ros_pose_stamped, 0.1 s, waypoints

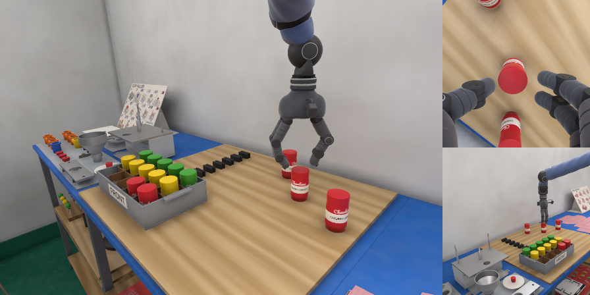R 877 -183 129, -1 0 -100, -82 57 1, 53, tips 0 -39 176, 15 37 178, -15 37 178. Base. Camera 373 -635 388, 49 81 -32, 85 -53 -5
pose: {position: {x: 0.8772, y: -0.1830, z: 0.1287}, orientation: {x: 0.463, y: -0.886, z: -0.004, w: 0.004}}
gripper: {position: 0.0535}
thumb: {thumb_x: 0.0000, thumb_y: -0.0389, thumb_z: 0.1763}
index: {index_x: 0.0152, index_y: 0.0372, index_z: 0.1780}
middle: {middle_x: -0.0152, middle_y: 0.0370, middle_z: 0.1780}
base: {forward: 0.0000, left: 0.0000, turn_left: 0.000}

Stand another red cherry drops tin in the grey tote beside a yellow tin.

pose: {position: {x: 0.8831, y: -0.1863, z: 0.1251}, orientation: {x: 0.465, y: -0.885, z: -0.001, w: 0.000}}
gripper: {position: 0.0533}
thumb: {thumb_x: 0.0000, thumb_y: -0.0383, thumb_z: 0.1762}
index: {index_x: 0.0152, index_y: 0.0373, index_z: 0.1779}
middle: {middle_x: -0.0152, middle_y: 0.0370, middle_z: 0.1779}
